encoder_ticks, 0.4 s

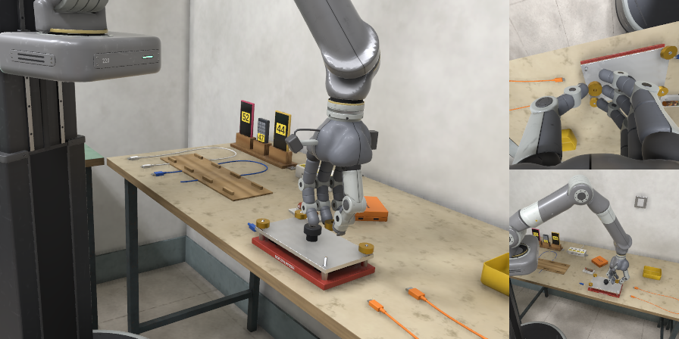R joints 11 52 16 97 -33 40 -130, 628 15 120, 0 0 -100, -74 67 0, 23, tips 0 -22 175, 30 16 177, 0 24 178, -30 16 177. Torso joints 887. Base. Camera 874 -800 458, -42 86 -30, 89 46 5
2168,2640,2228,3150,1678,2501,569,23,0,-22,175,30,16,177,0,24,178,-30,16,177,887,0,0,2048

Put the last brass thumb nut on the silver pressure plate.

2240,2689,2289,3129,1569,2508,265,8,0,-18,173,30,17,177,0,17,176,-30,17,177,887,0,0,2048
